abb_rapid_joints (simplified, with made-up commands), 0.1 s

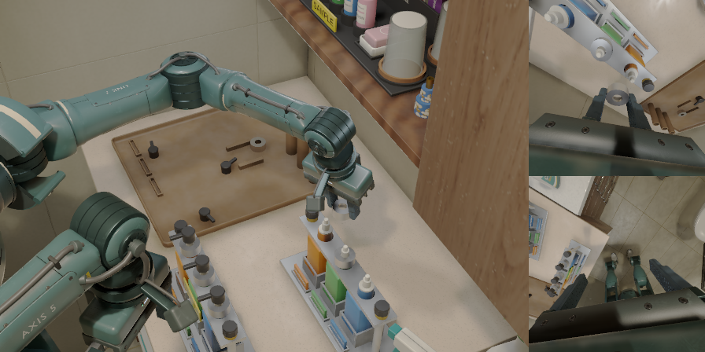R joints 119 15 -92 87 118 -97 74, 416 -9 353, 0 0 -100, 0 -100 0, 110. L joints 89 61 -83 80 73 -96 -89, 523 464 198, 7 26 -96, -96 28 0, 36. Torso joints 464. Base. Camera 750 -380 1063, -30 67 -67, 92 39 -2
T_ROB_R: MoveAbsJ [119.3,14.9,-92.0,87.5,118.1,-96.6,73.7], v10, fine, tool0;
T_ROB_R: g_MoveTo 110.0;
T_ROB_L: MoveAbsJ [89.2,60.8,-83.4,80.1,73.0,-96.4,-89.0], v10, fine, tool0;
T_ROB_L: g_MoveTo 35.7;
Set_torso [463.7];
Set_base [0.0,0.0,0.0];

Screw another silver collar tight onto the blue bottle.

T_ROB_L: MoveAbsJ [89.6,51.6,-82.8,73.8,72.2,-97.4,-88.3], v400, fine, tool0;
T_ROB_L: g_MoveTo 25.8;
Set_base [0.1,0.0,0.0];
